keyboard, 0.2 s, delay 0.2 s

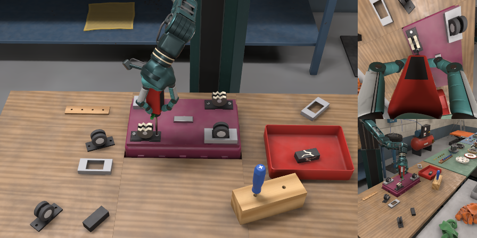R -67 905 937, -4 100 -1, 78 3 62, 34, tips 0 -30 150, 25 15 150, -15 9 150. Base. Camera 1096, -1 72 70, 100 1 0

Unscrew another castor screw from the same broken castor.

> d1 r1 x3 thumb 0 0 -1 index 0 0 -1
